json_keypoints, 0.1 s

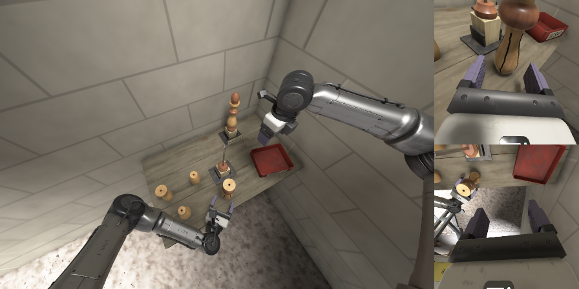R 506 -211 1094, 0 0 -100, 52 -85 0, 75. L 357 -44 775, 89 -43 -18, -44 -90 0, 74. Base. Head -4 58. Camera 229 -5 1493, 53 -4 -85, -7 -100 0
{"right": {"points": [506.3, -210.8, 1213.9, 481.2, -170.6, 1093.8, 530.9, -251.5, 1093.9]}, "left": {"points": [251.0, 7.4, 796.3, 336.9, -86.3, 775.1, 377.7, -1.9, 774.9]}, "base": [0.0, 0.0, 0.000], "head": [-0.070, 1.012]}

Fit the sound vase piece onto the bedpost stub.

{"right": {"points": [505.6, -210.4, 1213.6, 480.6, -170.4, 1093.5, 530.3, -251.3, 1093.7]}, "left": {"points": [202.8, 27.8, 804.6, 300.4, -54.5, 783.7, 330.1, 37.6, 783.6]}, "base": [0.0, 0.2, 0.000]}
